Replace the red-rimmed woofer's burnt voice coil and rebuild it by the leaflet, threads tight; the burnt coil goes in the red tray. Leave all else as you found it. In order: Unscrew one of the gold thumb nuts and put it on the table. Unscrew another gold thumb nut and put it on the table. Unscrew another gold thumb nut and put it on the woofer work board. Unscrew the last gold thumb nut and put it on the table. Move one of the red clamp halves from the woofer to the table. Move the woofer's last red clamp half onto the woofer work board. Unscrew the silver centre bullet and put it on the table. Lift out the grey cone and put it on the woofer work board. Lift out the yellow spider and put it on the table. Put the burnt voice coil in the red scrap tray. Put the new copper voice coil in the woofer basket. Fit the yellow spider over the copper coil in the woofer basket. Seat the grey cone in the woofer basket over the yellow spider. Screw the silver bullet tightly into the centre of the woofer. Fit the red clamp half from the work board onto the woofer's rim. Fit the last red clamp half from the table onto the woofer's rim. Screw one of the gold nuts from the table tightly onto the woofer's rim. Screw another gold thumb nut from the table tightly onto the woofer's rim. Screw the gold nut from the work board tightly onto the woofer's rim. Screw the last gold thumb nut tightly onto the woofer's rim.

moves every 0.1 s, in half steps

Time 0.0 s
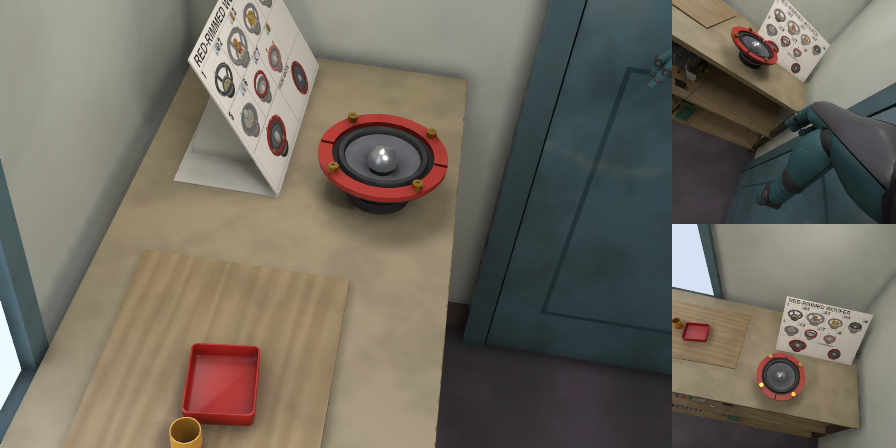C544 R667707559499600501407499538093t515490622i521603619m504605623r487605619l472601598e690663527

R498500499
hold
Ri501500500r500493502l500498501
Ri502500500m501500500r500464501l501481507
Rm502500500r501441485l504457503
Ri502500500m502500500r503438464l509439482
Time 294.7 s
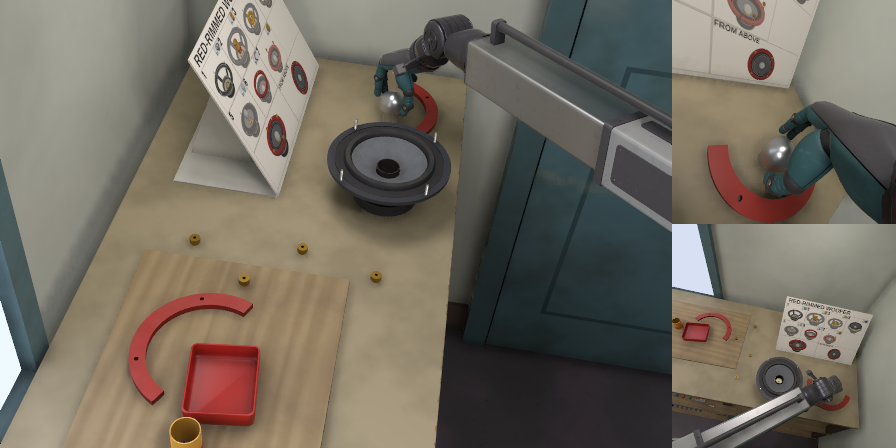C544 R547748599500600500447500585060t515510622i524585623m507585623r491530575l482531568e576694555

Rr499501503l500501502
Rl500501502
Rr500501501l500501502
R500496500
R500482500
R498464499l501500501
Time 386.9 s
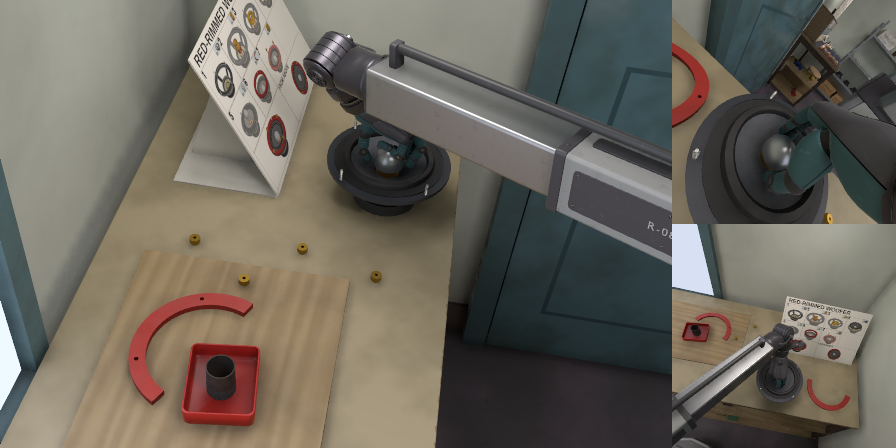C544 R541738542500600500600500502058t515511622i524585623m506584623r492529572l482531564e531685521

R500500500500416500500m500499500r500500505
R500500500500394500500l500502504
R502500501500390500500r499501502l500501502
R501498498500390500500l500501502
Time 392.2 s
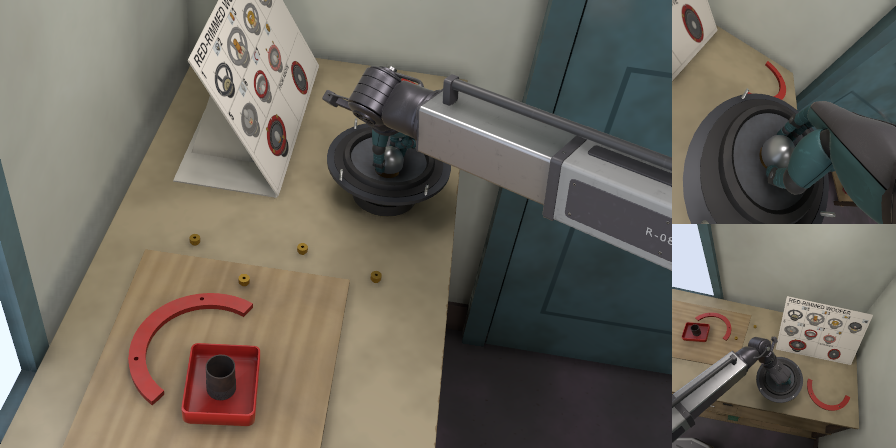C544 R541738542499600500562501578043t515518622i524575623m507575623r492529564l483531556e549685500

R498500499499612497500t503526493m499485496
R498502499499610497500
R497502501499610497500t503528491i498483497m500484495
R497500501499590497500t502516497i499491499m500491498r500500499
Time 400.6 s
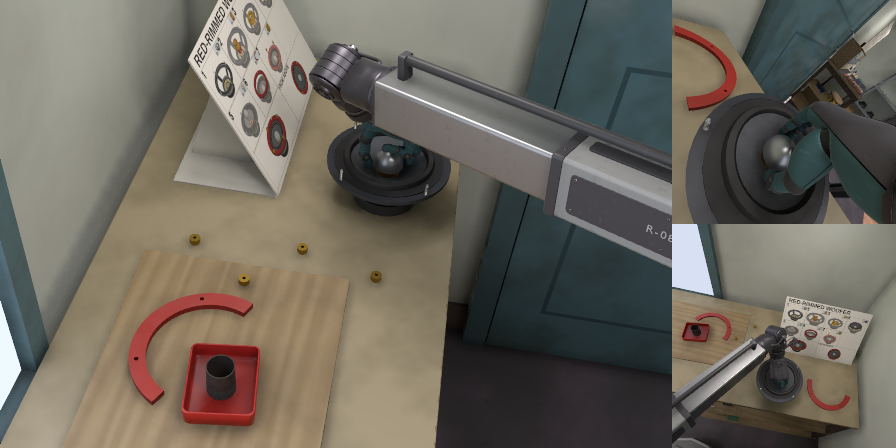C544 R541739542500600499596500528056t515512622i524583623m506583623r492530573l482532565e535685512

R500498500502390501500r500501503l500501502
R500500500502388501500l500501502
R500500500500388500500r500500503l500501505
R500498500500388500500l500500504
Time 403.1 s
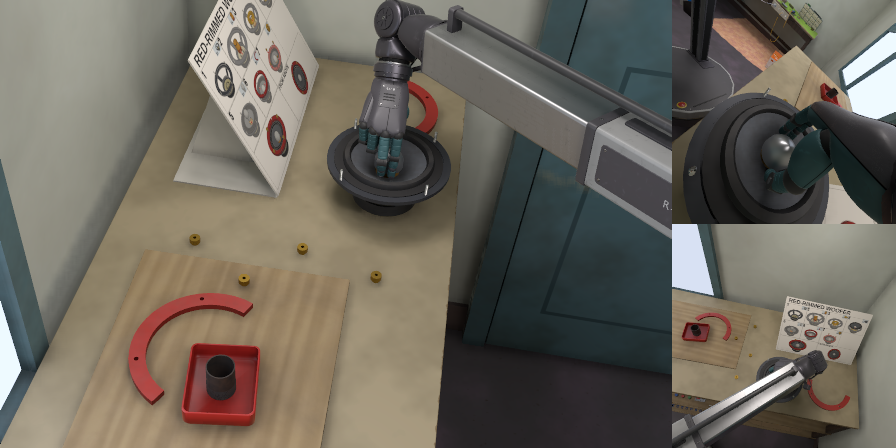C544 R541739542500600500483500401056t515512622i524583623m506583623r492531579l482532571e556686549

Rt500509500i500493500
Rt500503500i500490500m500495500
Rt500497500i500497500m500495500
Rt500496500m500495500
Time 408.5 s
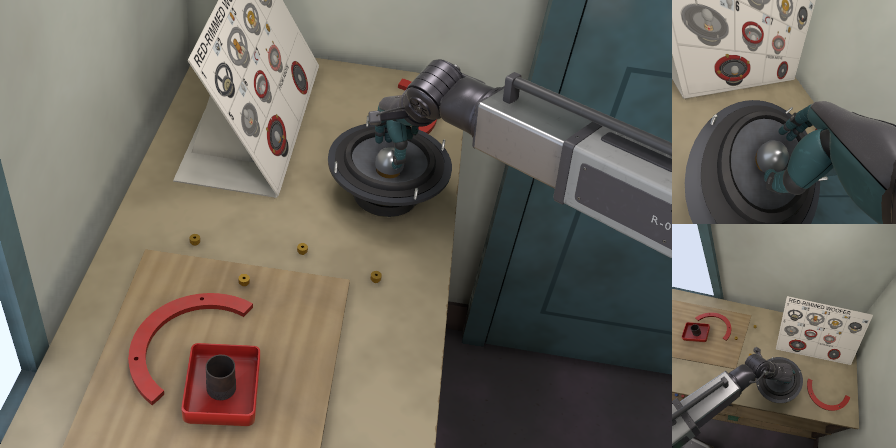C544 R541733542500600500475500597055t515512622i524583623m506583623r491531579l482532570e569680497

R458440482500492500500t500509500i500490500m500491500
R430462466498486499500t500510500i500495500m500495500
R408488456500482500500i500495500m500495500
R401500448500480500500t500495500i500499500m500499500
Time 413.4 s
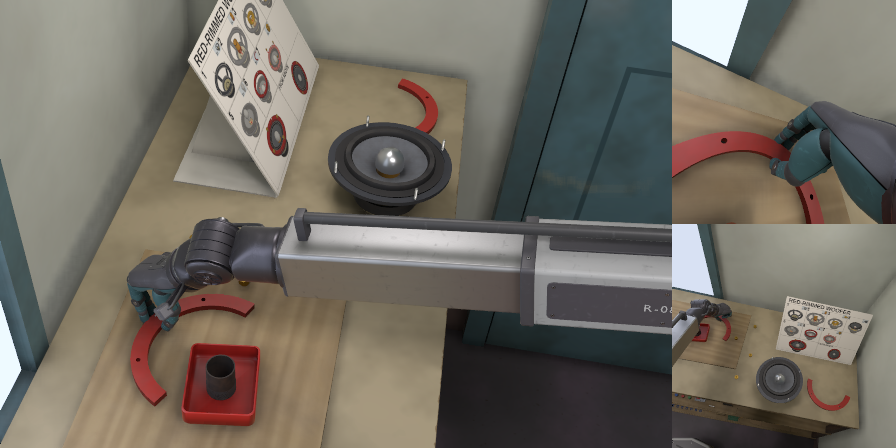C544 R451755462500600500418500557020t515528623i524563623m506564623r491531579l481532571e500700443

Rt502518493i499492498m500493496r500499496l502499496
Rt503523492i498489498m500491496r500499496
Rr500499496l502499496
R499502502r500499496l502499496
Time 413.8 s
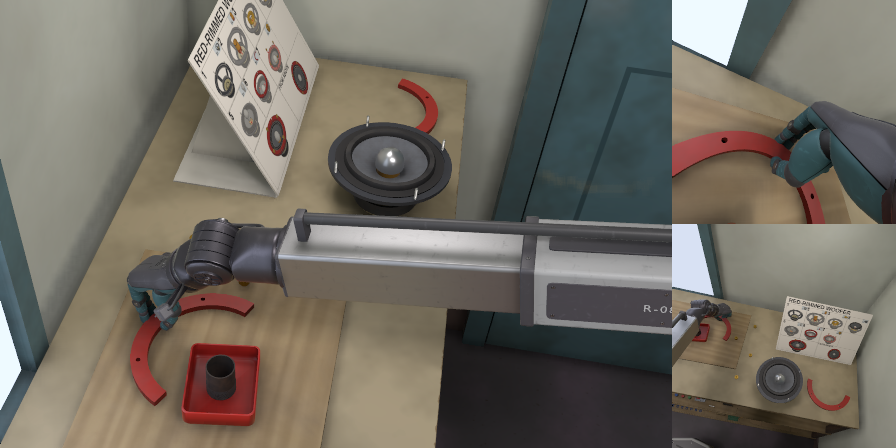C544 R451756462500600500418500557017t515530621i523562623m507563622r492530575l483531566e500700443

Rr500499496
Rr500499496l501499496
Rr500499496l501499496
R499494502
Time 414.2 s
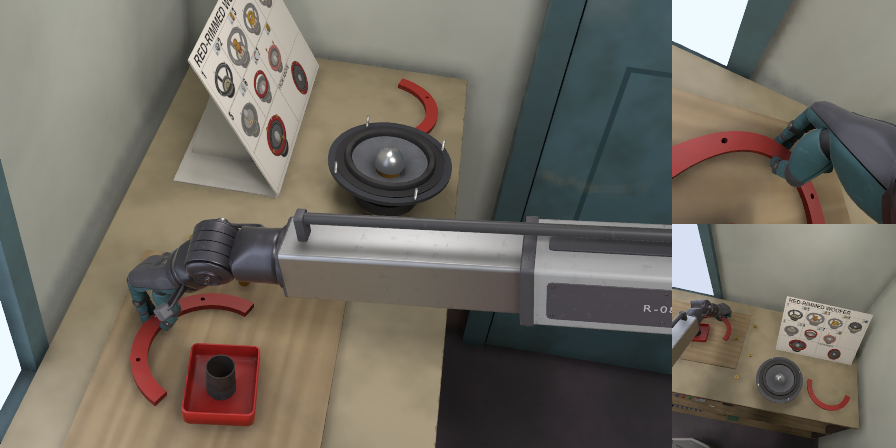C544 R451756462500600500418500557017t515530622i523562623m507563622r492529570l484530561e500700443

R499482502r500499496l500500498
R499460502
R501440503r500499496l500501499
R502422501
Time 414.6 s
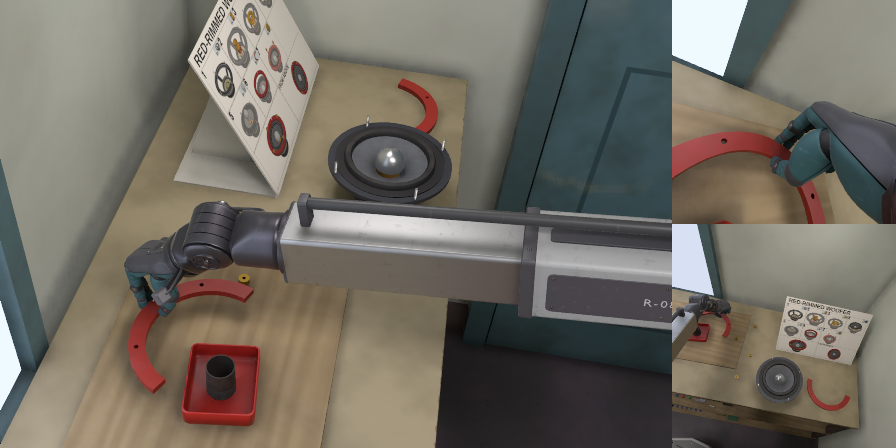C544 R451746462500600500418500557017t515530622i523562623m507563622r492528567l483530558e500693443

R501410503
R504406511498504499500r500500497l500501499
R509414522500506500500
R523442549500512500500
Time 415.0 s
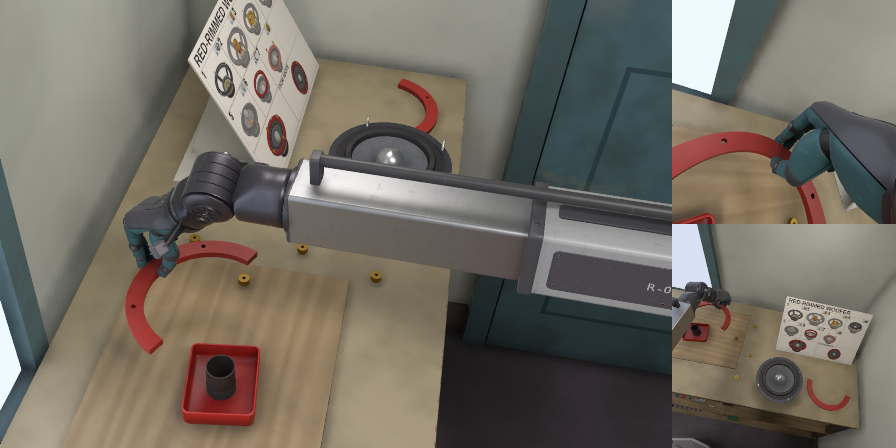C544 R453727465499600500420500560017t515530622i523562623m507563622r492528565l483531557e501676444

R535472575501520498500
R543490585501524498500
R547496587500526500500
R550500586500526500500
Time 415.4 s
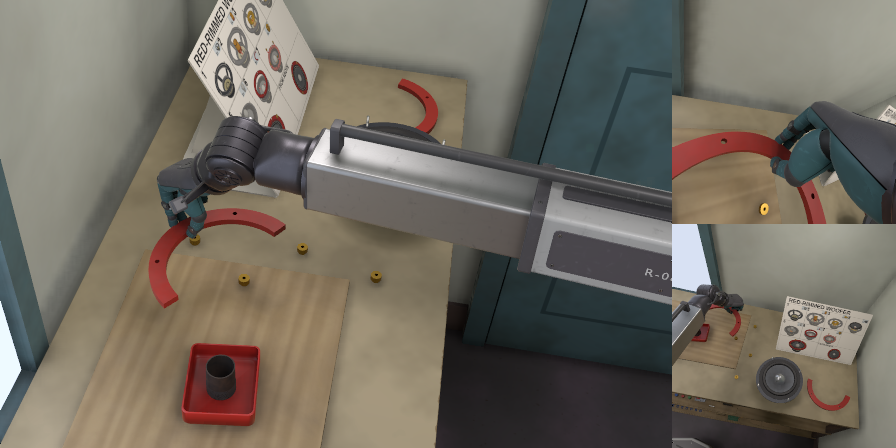C544 R462724483500600500432500574017t515530622i523562623m507563622r492528565l483531557e507673455

R552500585500526500500
R554500582500526500500
R555500580501526498500
R556500578501524498500
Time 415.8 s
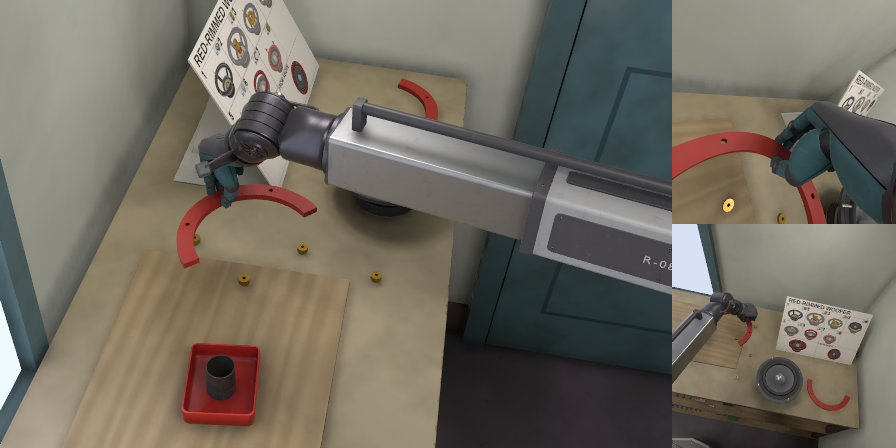C544 R474725501500600499448500585017t515530622i523562623m507563622r492528565l483531557e514673467

R557500576501524498500
R558500573501524498500
R560500573502526501500
R562500570502526501500
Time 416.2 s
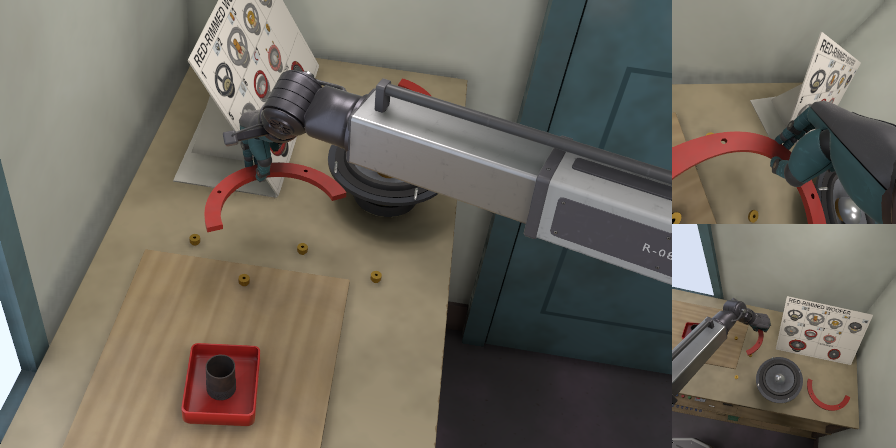C544 R487725517499600500465500594017t515530622i523562623m507563622r492528565l483531557e522673479

R564500569501524498500
R565500567501524498500
R566500565501526498500
R565500563500526500500
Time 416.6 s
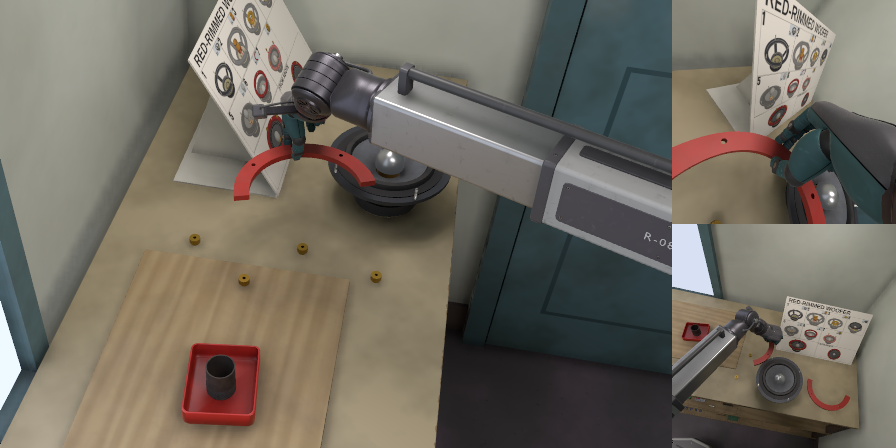C544 R502725531500600500483500599017t515530622i523562623m507563622r492528565l483531557e530673489

R568500562500526500500
R571500561501526498500
R571500556501524498500
R571500554501524498500
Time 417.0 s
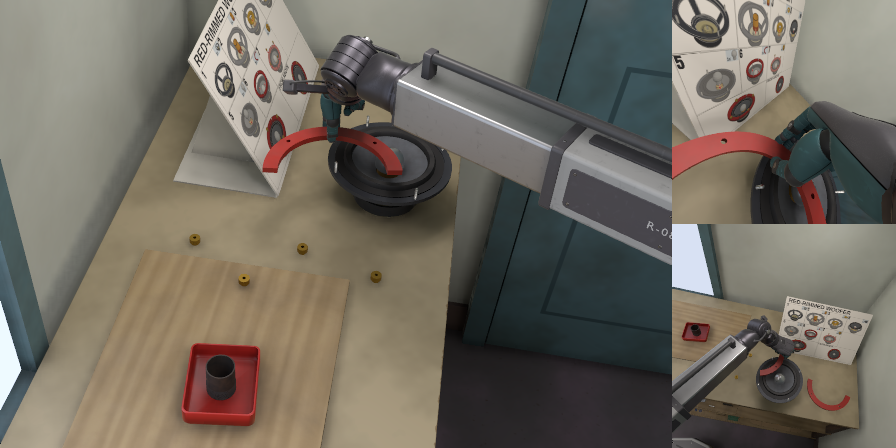C544 R518725544500600500502500600017t515530622i523562623m507563622r492528565l483531557e539673499

R574500554501526498500
R571500550500526500500
R572500548500524500500
R575500547501524498500
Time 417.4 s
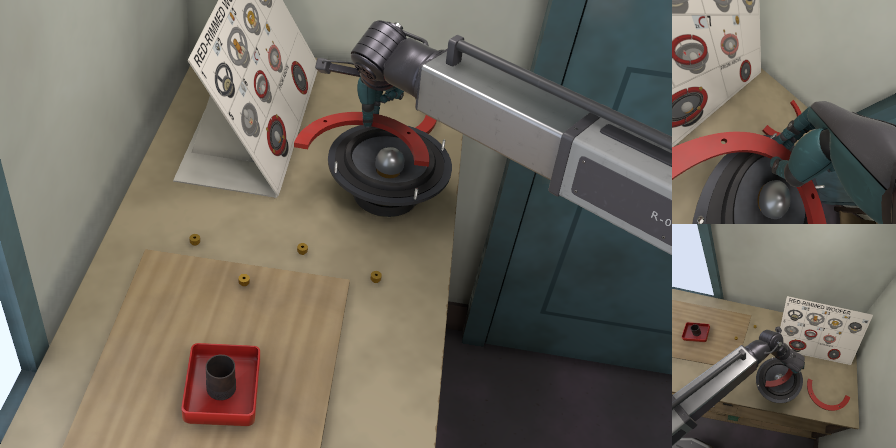C544 R534725555499600500521500598017t515530622i523562623m507563622r492528565l483531557e548673508

R576500545501524498500
R576500541501524498500
R568504535501522498500
R548514525500518500500
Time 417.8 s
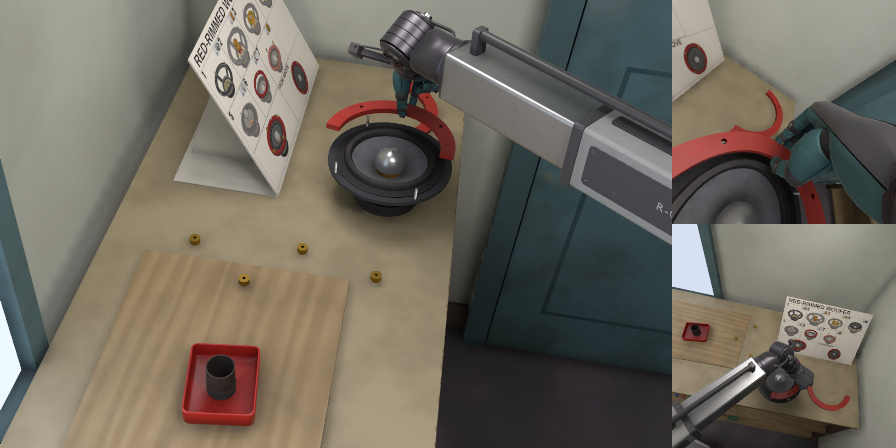C544 R549726564500600500537500593017t515530622i523562623m507563622r492528565l483531557e558674516

R526522515500510500500
R513516506t503520492r500501498
hold
hold
hold
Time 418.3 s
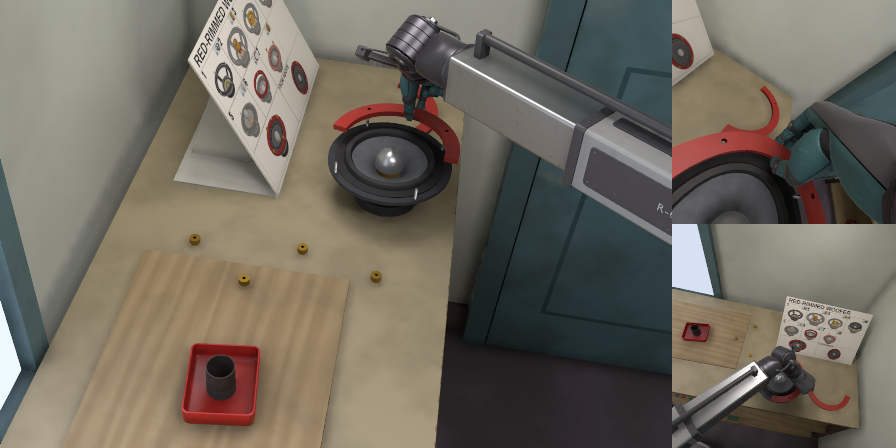C544 R552728565500600500540500592017t515530622i523562623m507563622r492528564l483531557e560676518

hold
hold
R498500499
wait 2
R498510499499504502500
R498520499499506502500
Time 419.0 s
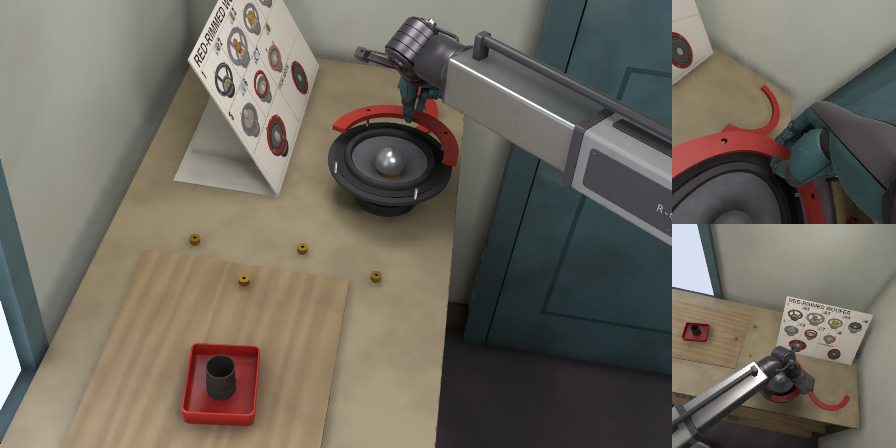C544 R552729564499600500541500591017t515530622i523562623m507563622r492529564l483531557e560677518

R500522500
R500520500
R500522500
R498520499
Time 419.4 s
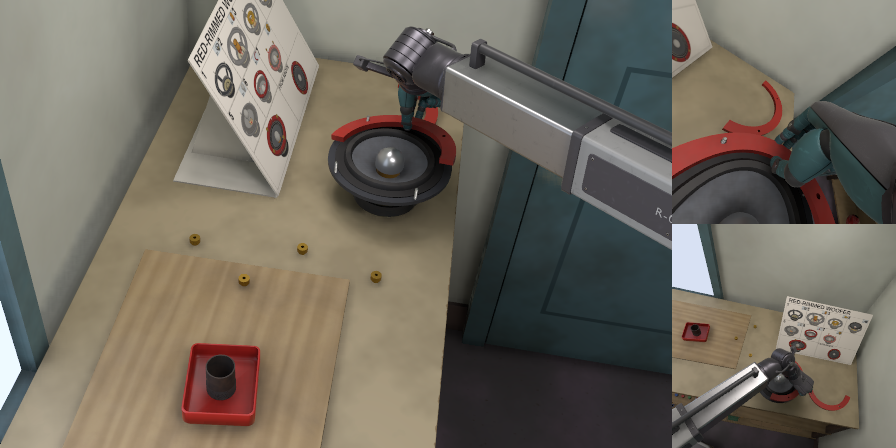C544 R552734564499600500542501591017t515531621i523563623m507563622r492529564l483531557e560681518

R498512499
Rt502518494m499490496
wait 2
R497496501
R497486501
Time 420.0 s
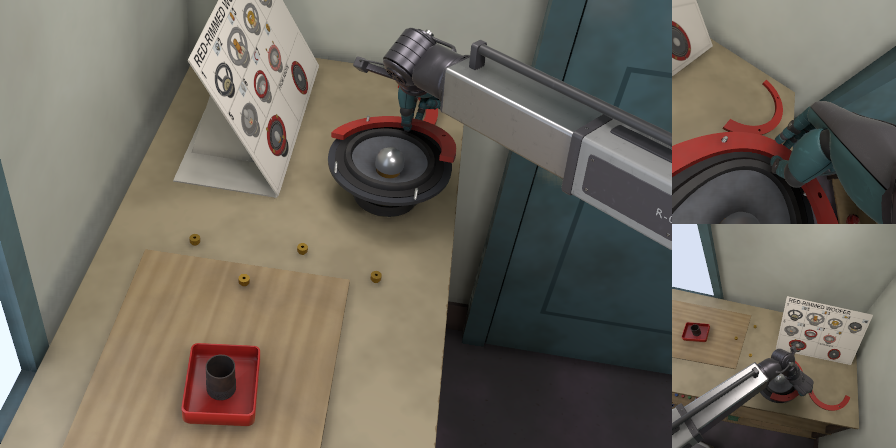C544 R552734564499600499542501591017t515531621i523563623m506563622r492529564l483531557e560681518

R498480499
R500478500
R500478500t502521492m499492497
R500478500
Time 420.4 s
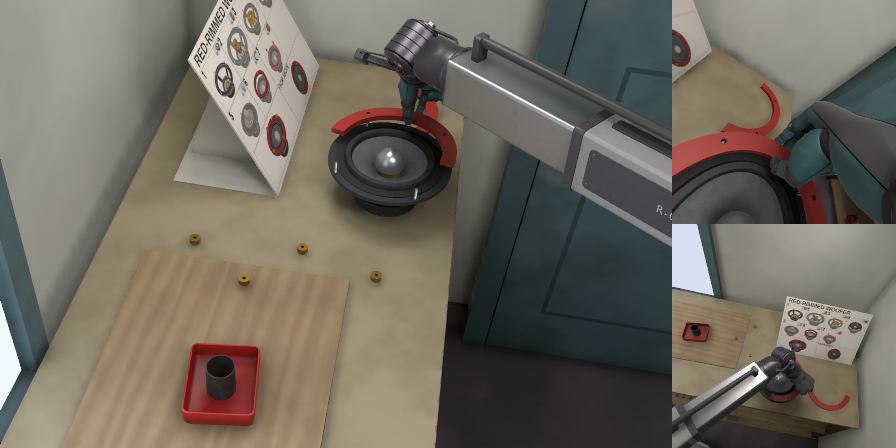C544 R552730564499600500542501591017t515530622i523562623m506562622r492529564l483531557e560677518

R497486501
hold
hold
R500500500
R500502500
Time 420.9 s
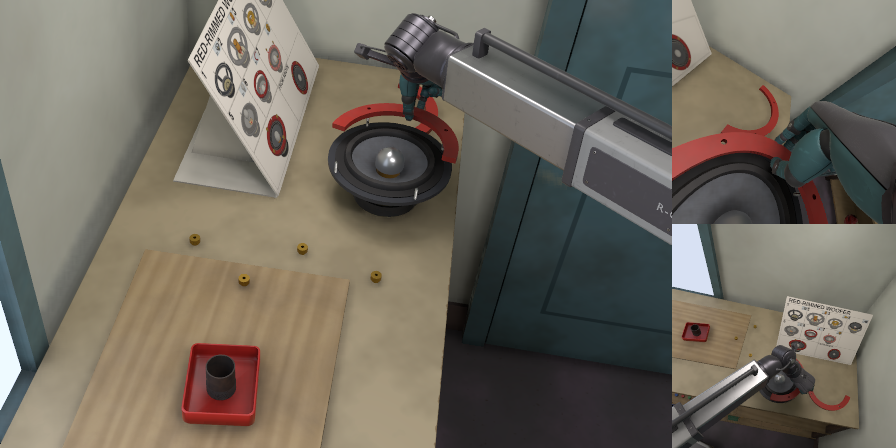C544 R552728564499600500542501591017t514530622i523562623m506562622r492529564l483531557e560676518

R500510500503500504500
R500520500504500506500
R500522500
R499520502
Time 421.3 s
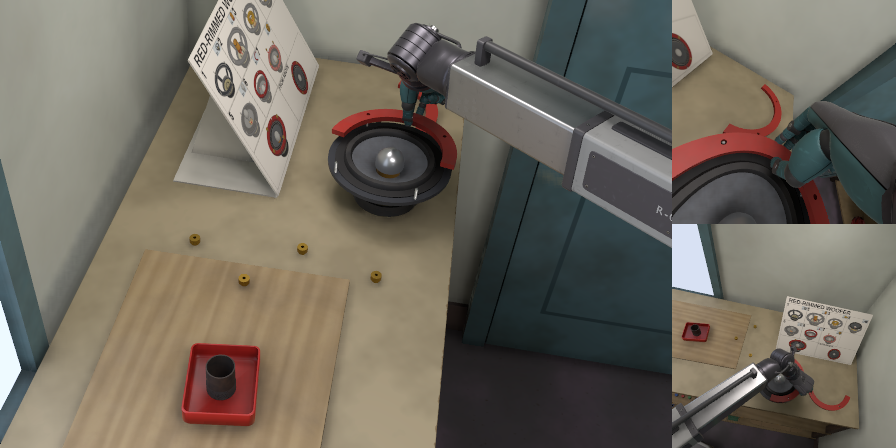C544 R552732565496600502542500591017t514530622i523562623m506562622r492529564l483531557e561679517

R498522499
R498520499
R498514499t502520493i499490497
hold
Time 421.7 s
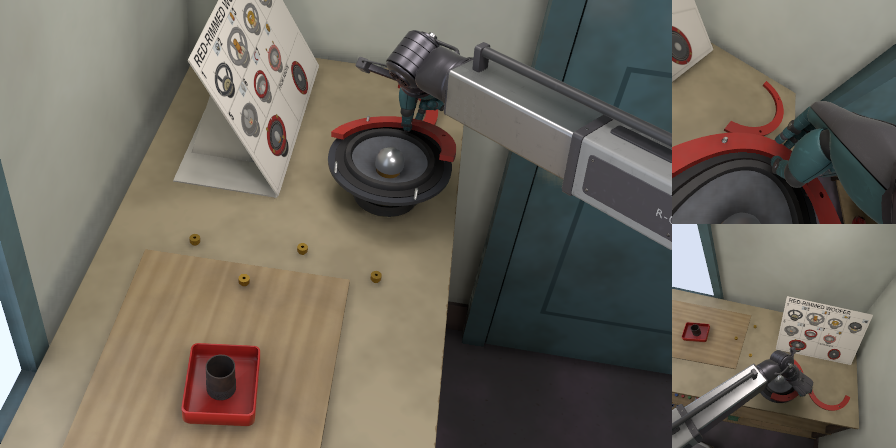C544 R552735564496600501542500591017t515532621i523563623m506563622r492529564l483531557e561682518

Rt501517494i499488497
hold
R499504502
R499496502
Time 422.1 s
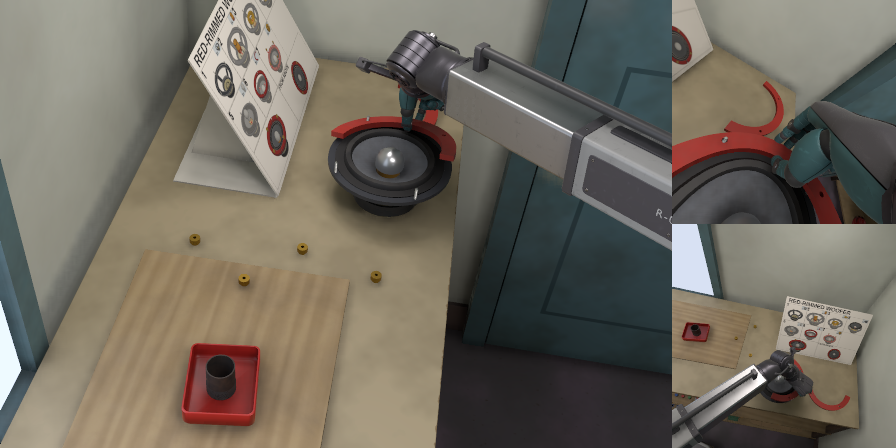C544 R552735564496600501542501591017t515532621i524564623m506564623r492529564l483531557e561682518

R497486501
R497480501
R500478500
R500478500
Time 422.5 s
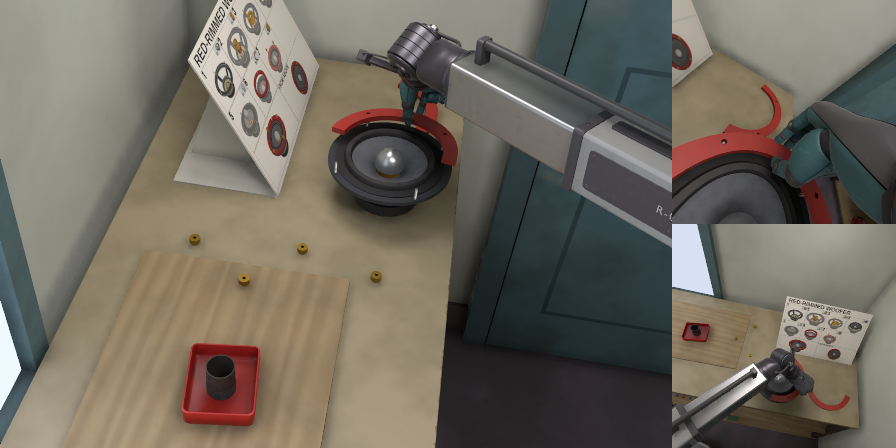C544 R552731565496600501542500591017t514531621i524563623m506563622r492529564l483531557e561679517

R500478500
R498486499
hold
hold
hold
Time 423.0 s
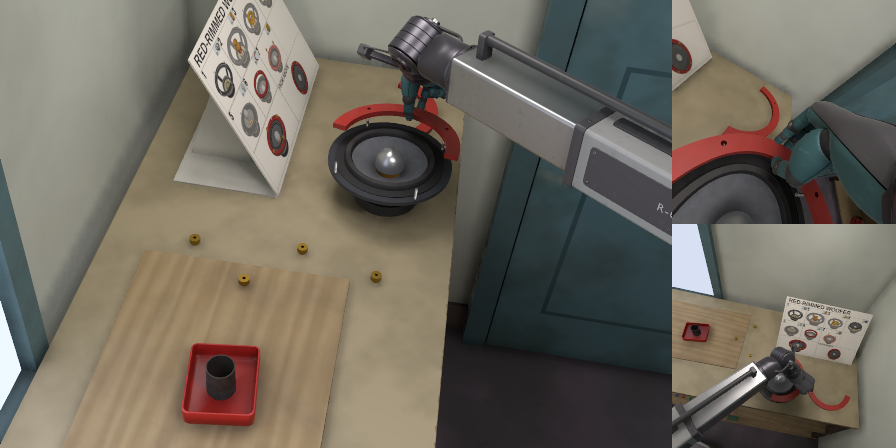C544 R552728564496600501542500591017t514531621i524562623m506563622r492529564l483531557e561676517

R500510500506502501500
R498520499512504503500
R498522499
R500522500t503518494
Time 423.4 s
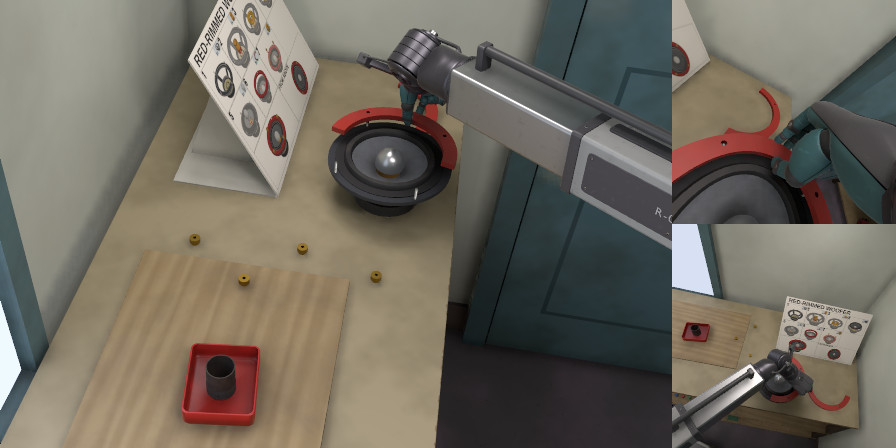C544 R552731564495600507544496590017t514531621i524562623m506563623r492529564l483531557e561680515

R500522500
R498520499
R498514499
hold
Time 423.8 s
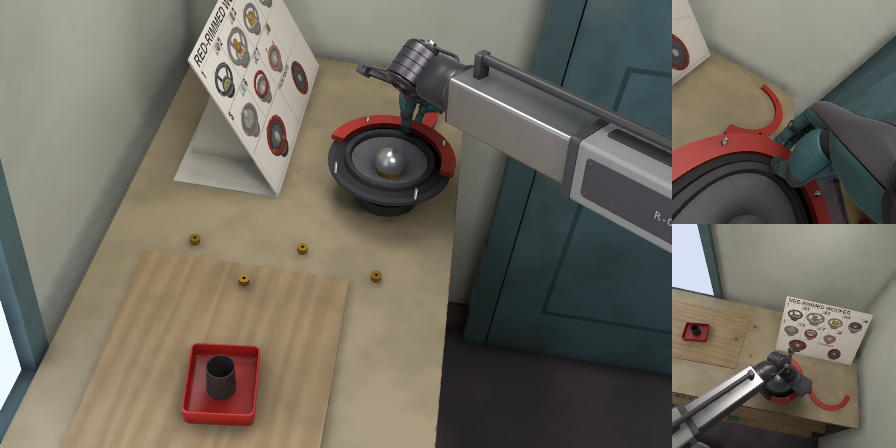C544 R552735564495600507544496590017t514531621i524562623m506563623r492529564l483531557e561684515

hold
hold
Rt502514496i499492498m500493497
R499500502t501505499i500497499m500498499
Rt500499500i500501500m500501500r500500499
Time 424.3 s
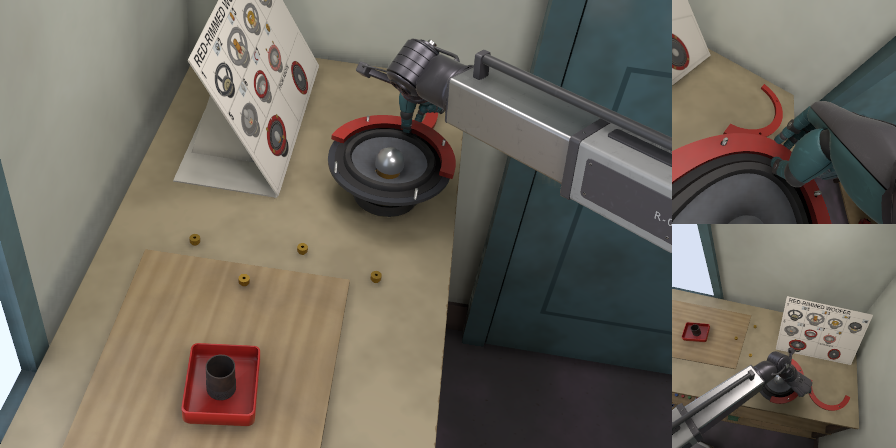C544 R552735565495600507544496590018t514530622i524562623m506564623r492529564l483531557e561684515

Rr500499500
Rt500499500i500501500m500501500r499500500
Rt500499500i500501500m500501500r500501500
Rt500498500i500501500m500501500r500501500
hold
Rt500497500r500500499
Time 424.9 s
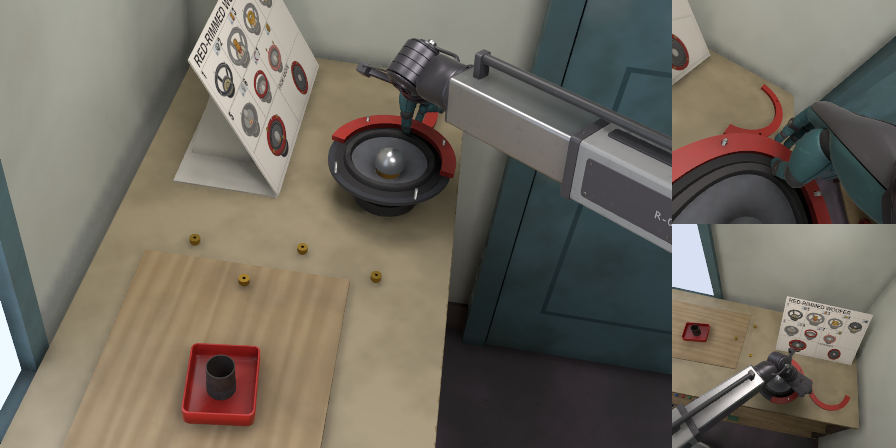C544 R552735565495600507544496590021t514529621i525565623m506566623r493529565l483531557e561684515

R498496499
R500476500t500497500
R500458504500494500500t500496500i500501500m500501500
R508454524499468497500t501496500i500505500m500504500r499500503l500499504
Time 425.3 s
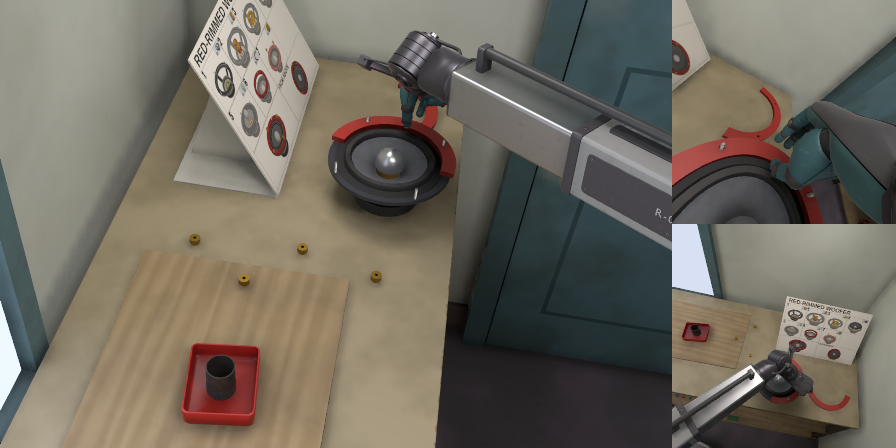C544 R552731565495600507542496591024t514527621i524565623m506566623r493529564l483531557e562679515

R516460545497438496500i499505500l500500505
R521476557496420498500t501499501m500504500r499501509l500501509
R522492560496414498500l500501506
R524500560499414497500i500501500r500501505l500500503
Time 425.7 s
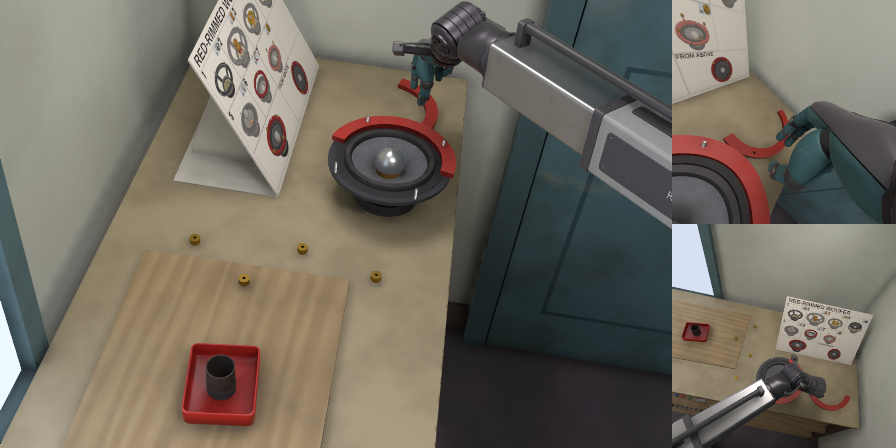C544 R556725576495600501490498599032t515524622i524570623m506571623r492530573l482531564e578674526

R525500563499412497500r500501503l500500505
R527500564499412497500r500501503
R530504563501412498500l500502505
R529518559501416498500r500501502l500501502
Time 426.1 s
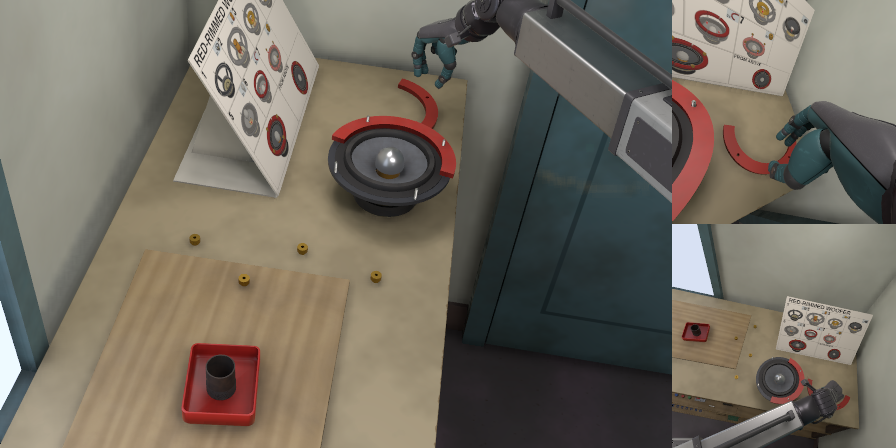C544 R562725589499600499431500573032t515524622i524571623m506571623r492531577l482531569e594674548

R526534552501424498500l500501502
R518556537500446500500
R508570520500470500500
R503576508500488500500
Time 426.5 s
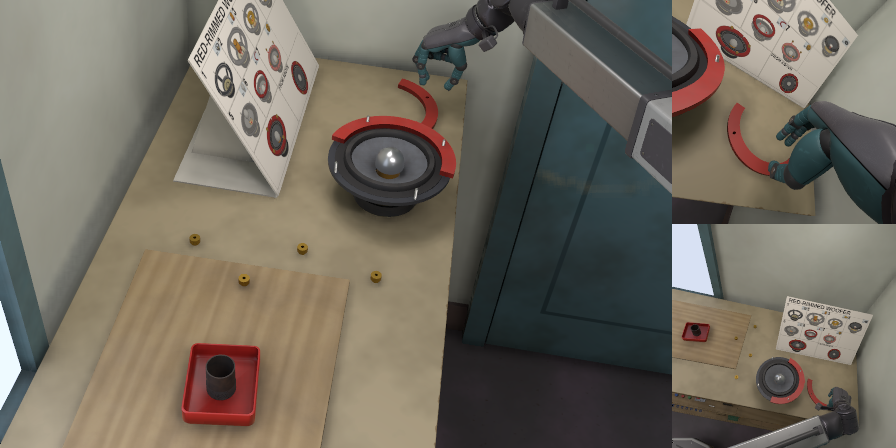C544 R566736597501600500408501539032t515524622i524571623m506571623r492531578l482532570e601683566

R500576500
R498566499
R498552499
R498530499
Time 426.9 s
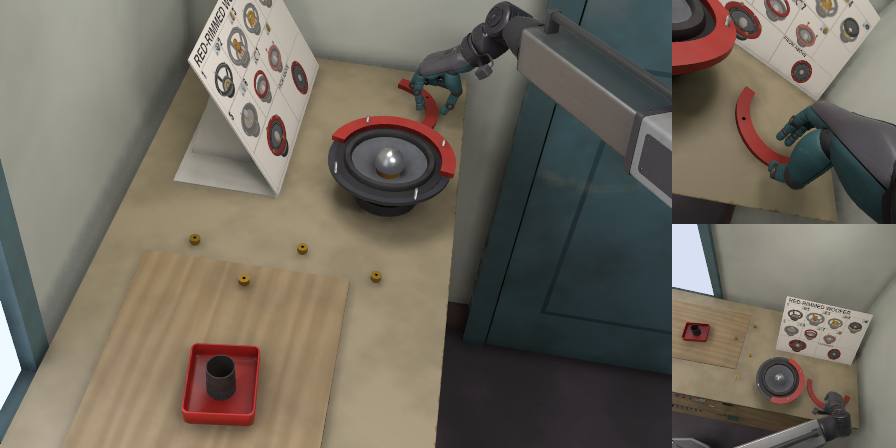C544 R567751597500600499408501538032t515524622i524571623m506571623r492531578l482532570e601696567

hold
hold
hold
R498514499
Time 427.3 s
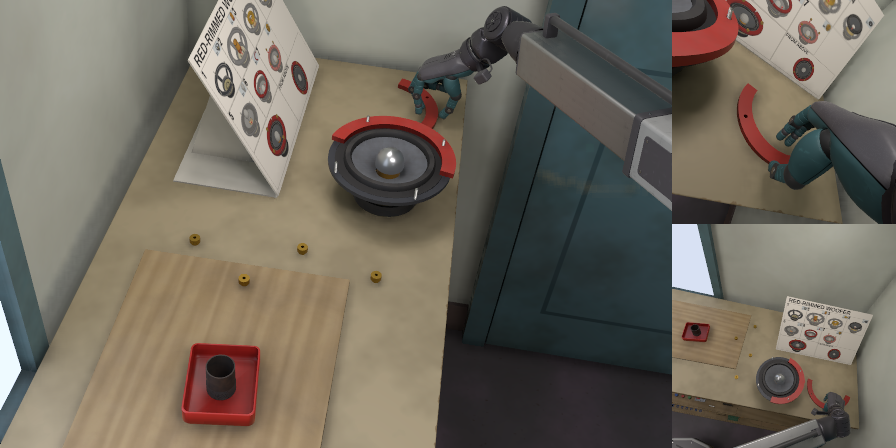C544 R567752597500600500408501538032t515524622i524571623m506571623r492531578l482532570e601697567

R499526497
R499528497
R498524499
R498514499
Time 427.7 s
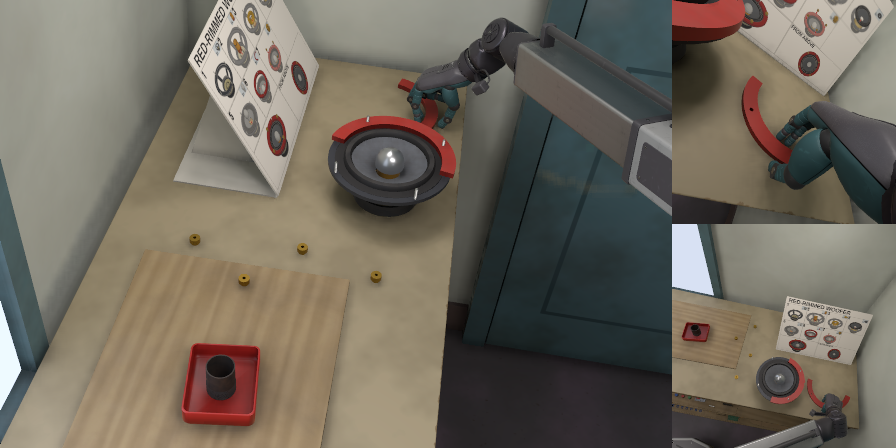C544 R567758597500600500408500538032t515524622i524571623m506571623r492531578l482532570e601702566

hold
Rt500504500i500496500m500496500
Rt500508500i500493500m500493500
Rt500511500i500490500m500490500
R497504501t500506500i500494500m500495500
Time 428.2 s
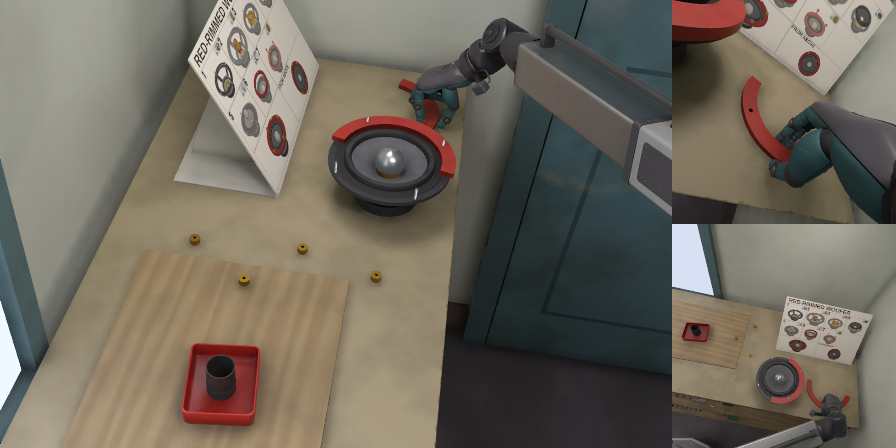C544 R567758597501600500408501538023t515527623i524565623m506565623r492531578l482532570e601702566

Rt500502499
Rt501510496i499497499m500497498r500499499
Rt502519493i499493498m500493497r500499496l501500497
Rt503525491i498490498m500491496l502499496
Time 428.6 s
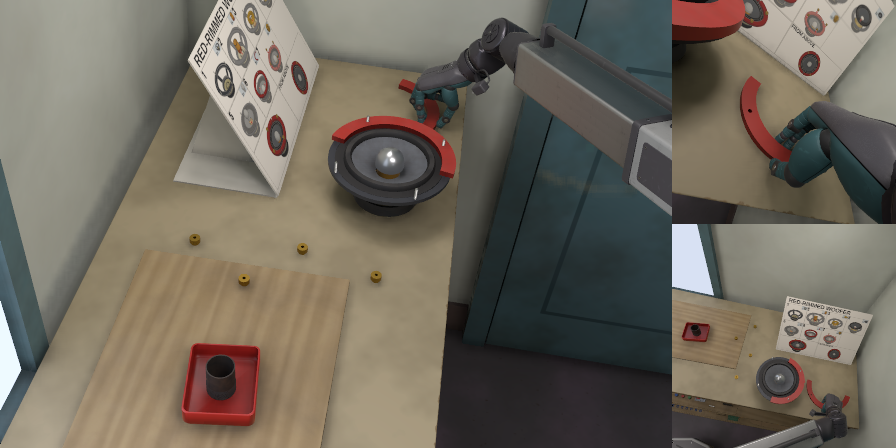C544 R567758597501600500408501538020t515528622i524564623m506564623r492531577l482532569e601702567

Rr500499496
Rt502522492m500490496r500499496l502499496
Ri499489497r500499496l501499496
Ri499490497r500499496l501499496
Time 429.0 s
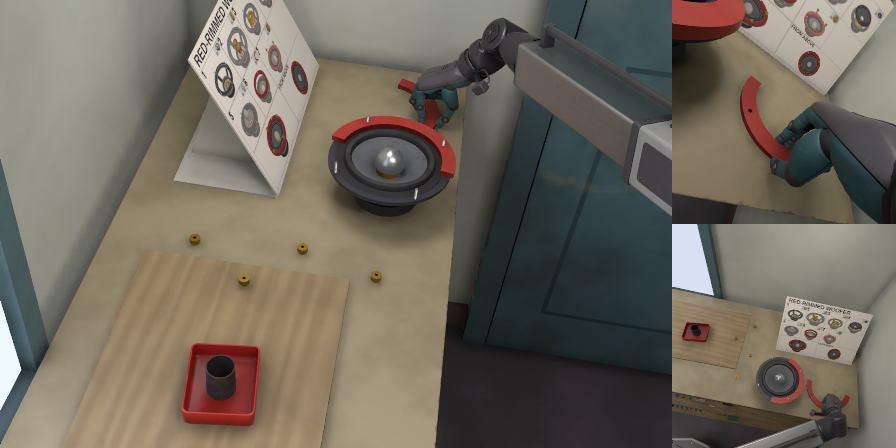C544 R567758597500600500408501538019t515529622i523563623m507564622r492530574l483531565e601702567

Rr500499496l501499496
R498498499r500499496
R498492499
R498474499r500499496l500501498
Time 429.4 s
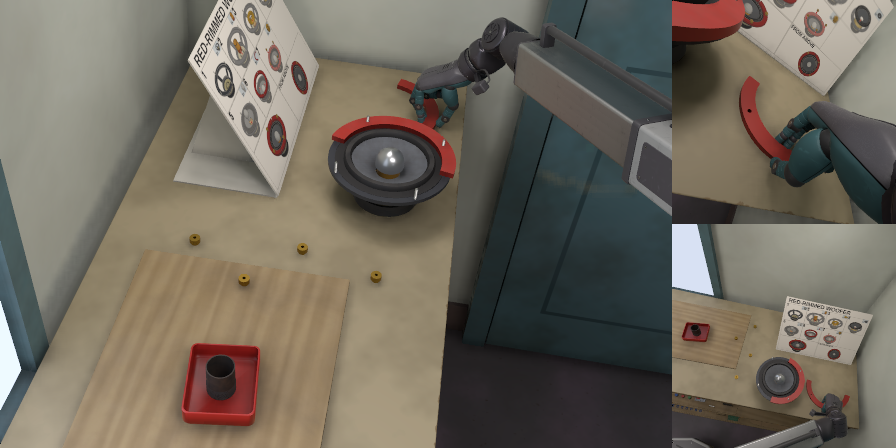C544 R567757597501600500408501538019t515529622i524563623m507564622r492529569l484530560e601701566

R498450499
R498428499r500500496
R500414500l500501499
R498408499
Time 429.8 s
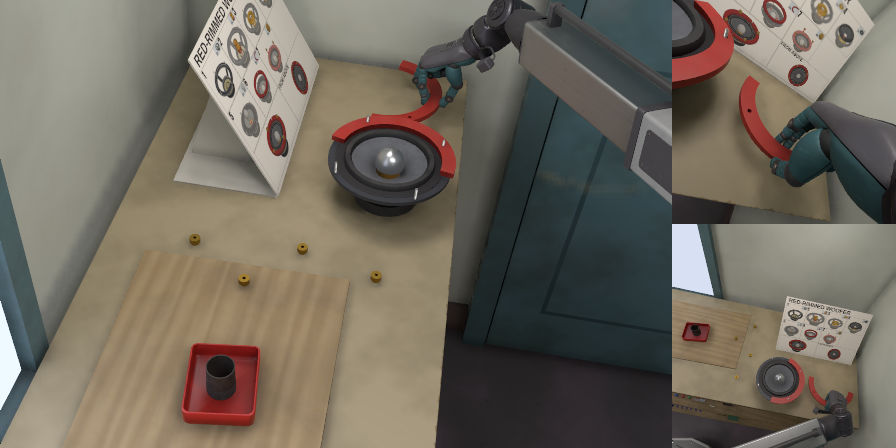C544 R567743597500600500408501538019t515529622i524563623m507564623r492528566l483531558e601689566

R495404496500502500500r499500497
R483418481500512500500
R466444455500528500500
R453470435500538500500
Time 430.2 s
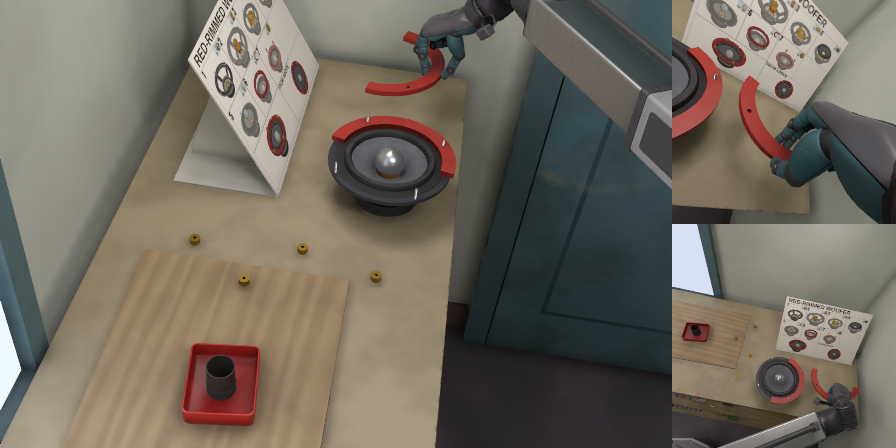C544 R563726593500600500412500547019t515529622i524563623m507564623r492528565l483531557e597674559

R450488425500544500500
R451498423502546501500
R453500422503546499500
R454500420501546498500
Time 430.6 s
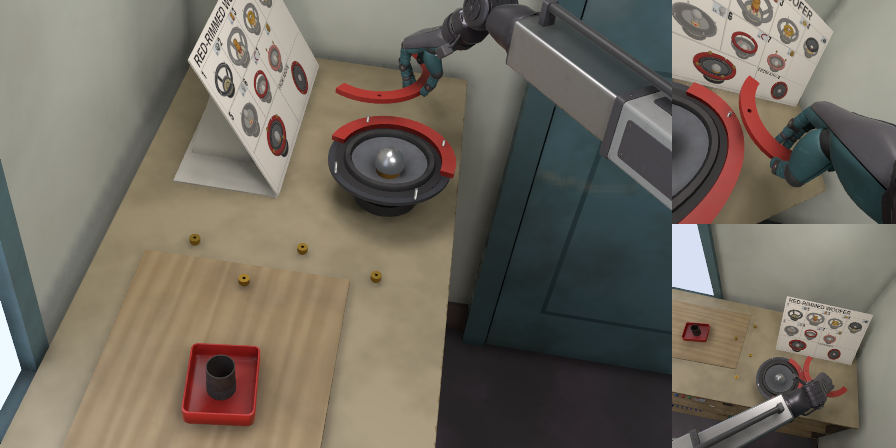C544 R554725578500600500430500571019t515529622i524563623m507564623r492528565l483531557e586673535

R456500421500546500500
R458500422500546500500
R462500422500546500500
R465500421500544500500
